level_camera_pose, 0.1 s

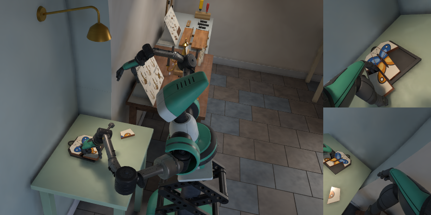R -101 963 1568, 1 100 0, -100 1 9, 96, tips 15 -12 123, 21 106 124, 4 106 125, -13 107 122, -28 104 102. L -259 1265 1247, 9 100 -1, 92 -9 -38, 82, tips 15 2 125, 24 -95 126, 7 -96 126, -10 -40 62, -21 -40 56. Base. Camera 1294, 6 59 81, 100 -10 0
R475741642501600500400501509096t500500500i500500500m500500500r500500500l500500500 L435816562509600499592491462082t500500500i500500500m500500500r500500500l500500500 B500500500

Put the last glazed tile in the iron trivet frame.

L435816562507600499592493462083i500499499r500500503l500500502
